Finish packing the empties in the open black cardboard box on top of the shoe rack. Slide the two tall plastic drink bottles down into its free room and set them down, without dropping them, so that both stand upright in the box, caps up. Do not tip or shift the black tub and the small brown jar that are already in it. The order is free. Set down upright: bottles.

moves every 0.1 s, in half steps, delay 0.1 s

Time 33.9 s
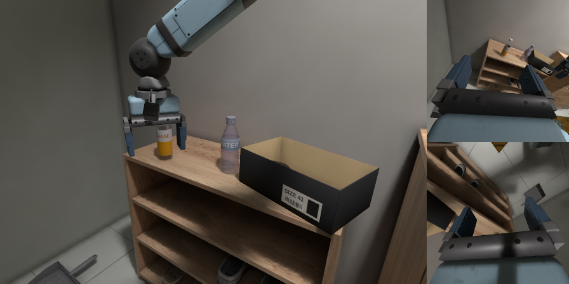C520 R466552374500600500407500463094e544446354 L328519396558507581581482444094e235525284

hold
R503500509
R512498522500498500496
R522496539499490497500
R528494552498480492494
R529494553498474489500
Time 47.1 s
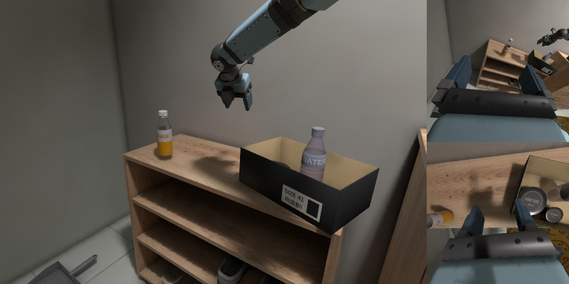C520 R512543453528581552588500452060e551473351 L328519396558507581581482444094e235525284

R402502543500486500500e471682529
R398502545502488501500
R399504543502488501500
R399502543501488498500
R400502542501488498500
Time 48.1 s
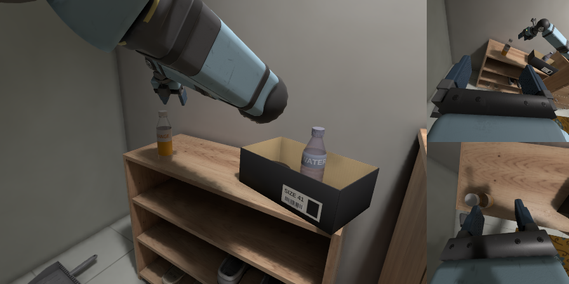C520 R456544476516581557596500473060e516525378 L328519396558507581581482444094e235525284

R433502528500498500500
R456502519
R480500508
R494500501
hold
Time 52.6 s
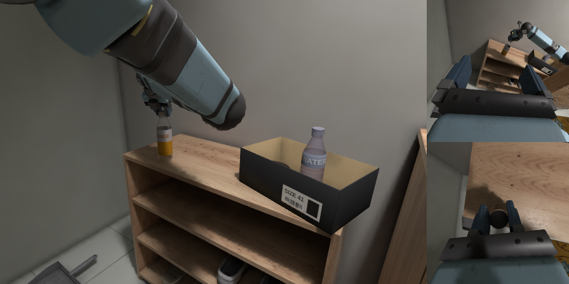C520 R448558490515581557597500475033e501530385 L328519396558507581581482444094e235525284

R501448498500500500508
R501422498e505478511
R506404494e508474510
R515398488
R529402478
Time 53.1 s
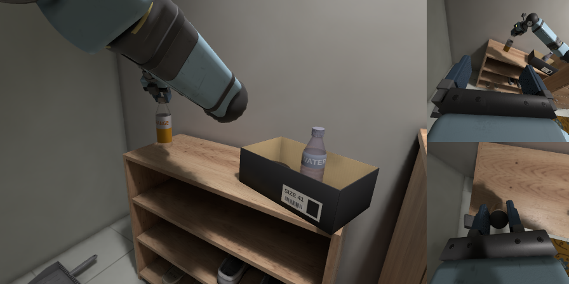C520 R449539490515581557597500475033e504524387 L328519396558507581581481444094e235525284

R542410466500502500500
R558426457500504500500
R572446447500508500500
R580464441500512500500
R585480437500514500500
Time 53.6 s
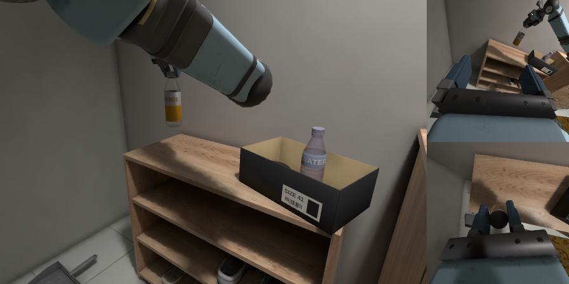C520 R464518478517580557596500470033e521515380 L328519396558507581581481444094e235525284

R588492433500518500500
R588500433500518500500e578460430
R589502435498518499500
R590504433497520501500
R582502439499518502500
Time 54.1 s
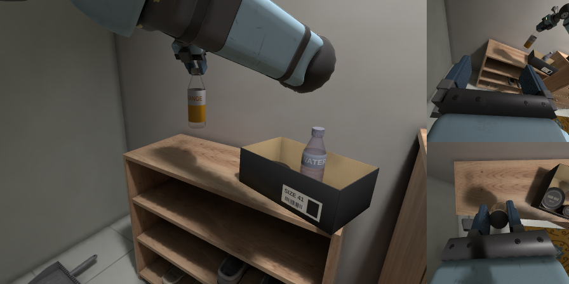C520 R489516460526580553589500455033e543499360 L328519396558507581581481444094e235525284

R564500451500514500500
R551498460498512499500
R551500460498510499500e512318457
R566500448500514500500e499328447
R584498436499518502500
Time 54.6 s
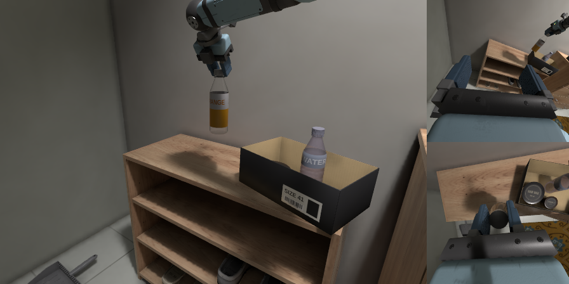C520 R506517447533580550583500444033e551455345 L328520396558507581581481444094e235525284

R592498431499518502500
R589500432500518500500
R587500435498520499500
R587500435498520499500
R588500433500518500500
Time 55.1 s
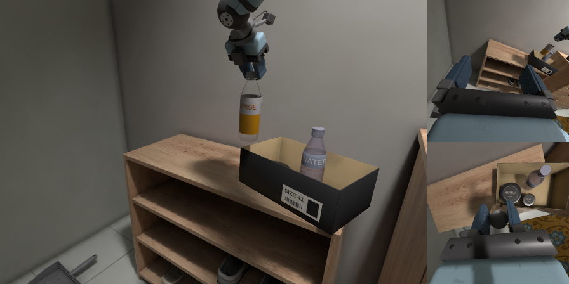C520 R531517429541581543572501430033e547429328 L328519396558507581581481444094e235525284

R586500432500518500500
R586500432500518500500
R585500434498516499500e486470450
R585500434498514499500e487476451
R585504434500510500500
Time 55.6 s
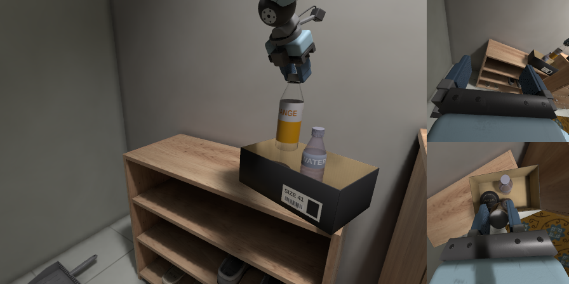C520 R555517410547581536559501420033e543419313 L328520396558507581581481444094e234525284

R582514439500506500500
R570526448
R548532465498502499500
R525528481
R508516491
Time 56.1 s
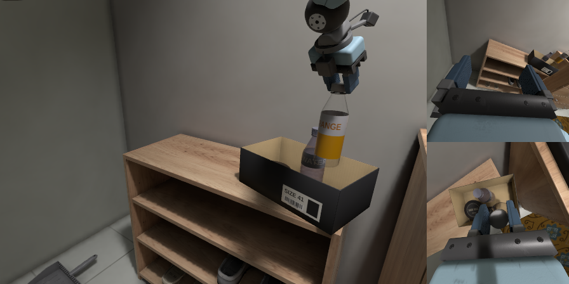C520 R573523397549581533556501417033e543418308 L328519396558507581581482444094e234525284

hold
hold
hold
hold
R499502502
R499514502
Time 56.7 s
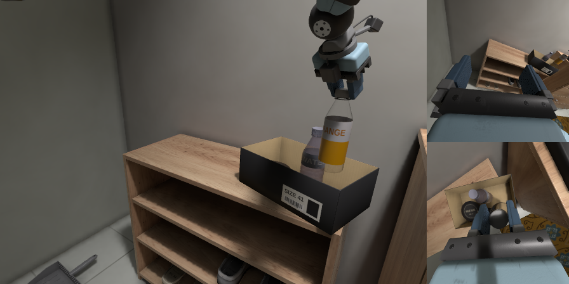C520 R573524396549581533556500417033e543418308 L328519396558507581581482444094e235525284

R502530501e517524504
R502552501
R501570498
R500578500
R499578502e526556522
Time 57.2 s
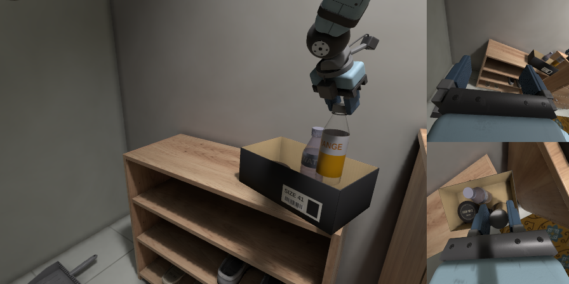C520 R574537396549581533556500417033e549429312 L328519396558507581581482444094e235525284

R498574499e524556521
R498566499
R500548500
R500532500
R498520499
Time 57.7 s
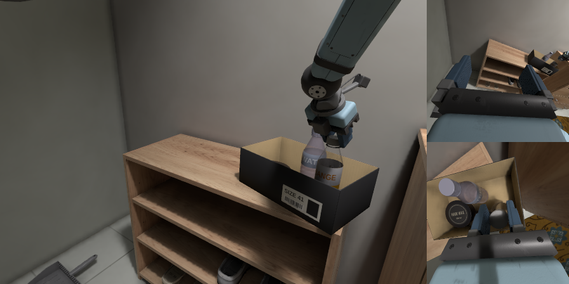C520 R574554396549581533556500417033e553440318 L328519396558507581581482444094e235525284

R498516499
R500510500
hold
hold
R500502500500500500527
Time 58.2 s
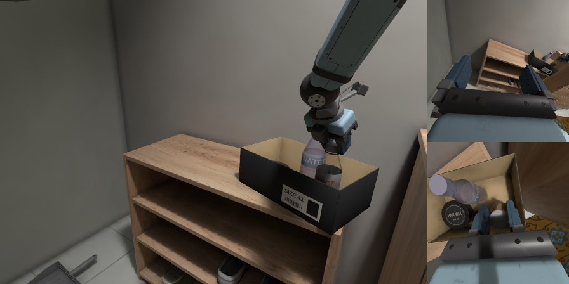C520 R573557396549581533556500417033e554441319 L328519396558507581581482444094e235525284

hold
hold
hold
R500496500
R497482498
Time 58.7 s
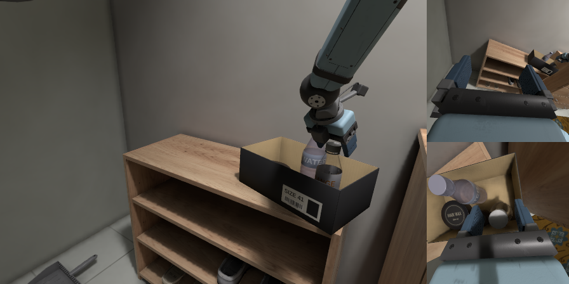C520 R573557396549581533556500417060e554441319 L328519396558507581581482444094e235525284

R493464496
R488438492e486460471
R482418488e478444457
R474408481e471434454
R467406478e465430452
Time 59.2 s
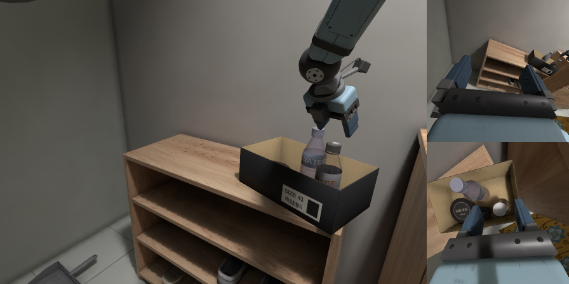C520 R569539393549580533556500417060e549428310 L328519396558507581581482444094e235525284

R462412474e462432453
R462424474e461438457
R470444480e467454466
R480464487e477472477
R490482493
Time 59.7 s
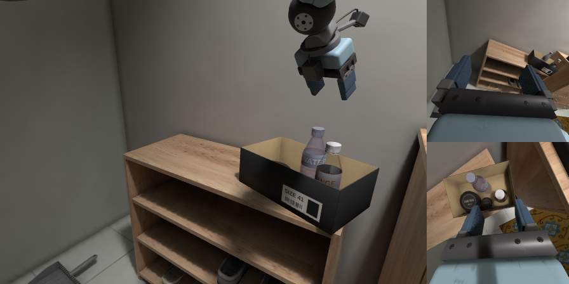C520 R560521387549580533556500417060e540414299 L328519396558507581581481444094e235525284

hold
hold
hold
hold
hold
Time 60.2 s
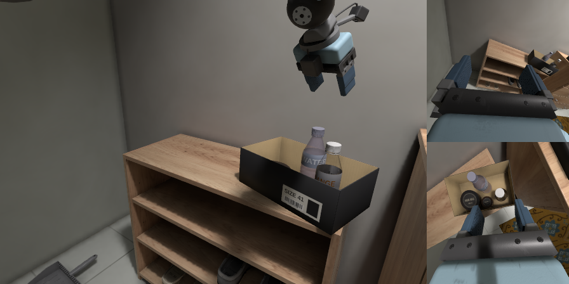C520 R560520387549581533556500417060e539413299 L328519396558507581581482444094e234525284

hold
hold
hold
hold
hold
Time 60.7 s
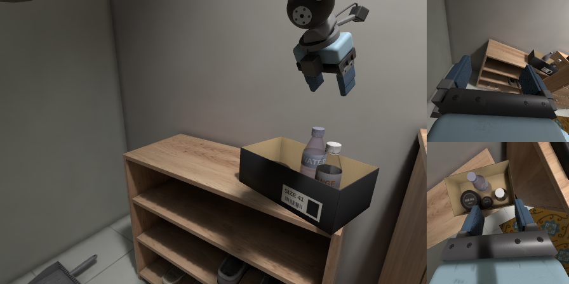C520 R560520387549581533556500417060e539413299 L328519396558507581581482444094e234525284

done
